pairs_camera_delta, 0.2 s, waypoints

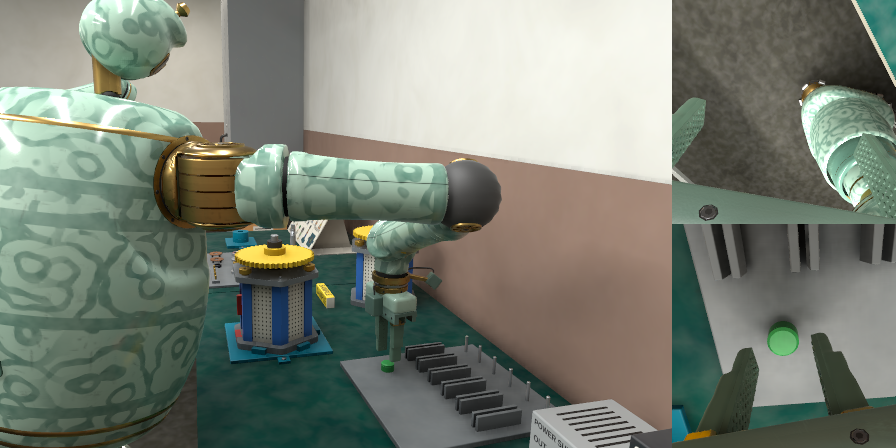R 99 238 1011, -1 98 21, 42 19 -89, 40. L -517 -102 1282, -2 98 20, 83 13 -54, 110. Base. Camera 487, 1 -98 -20

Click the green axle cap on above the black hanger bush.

R: position x=-1 y=+16 z=+5 rotation rx=-0.5 ry=+0.0 rz=-0.2 | L: position x=+0 y=+0 z=+0 | base forward=+0 left=+0 turn_left=+0.0
